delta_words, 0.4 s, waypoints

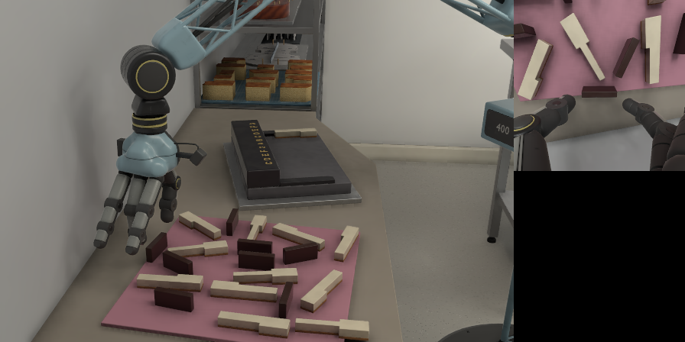R -191 536 1040, -2 100 -4, -35 -5 -94, 73, tips 0 -49 176, 30 125 156, 0 47 178, -30 125 156. Base. Camera 610, 0 39 92, 100 0 0

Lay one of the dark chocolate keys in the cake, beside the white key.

R right 2 down 28 near 3 tipright 1 open 1t500500500i500500500m500501500r500500500 B500500500
